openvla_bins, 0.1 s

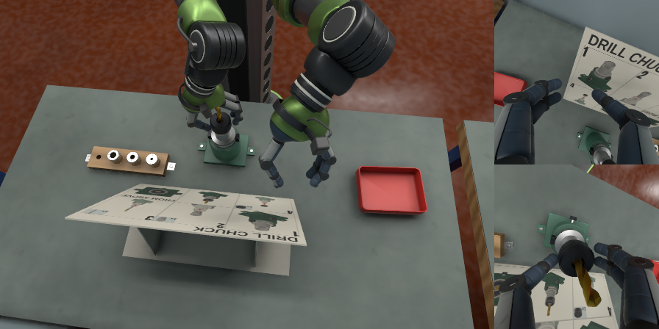R -64 -103 698, 24 32 92, 94 -33 -13, 52, tips 0 -36 145, 12 34 146, -12 34 146. L 87 23 516, 6 79 61, -99 14 -8, 44, tips 0 32 145, 12 -30 147, -12 -30 147. Base. Camera 762, -3 -38 -93

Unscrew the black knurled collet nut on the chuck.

129 128 128 131 145 167 105 128 128 128 128 128 128 128 128 128 128 128 128 128 128 128 91 128 128 128 128 128 128 128 128 128 128 128 128
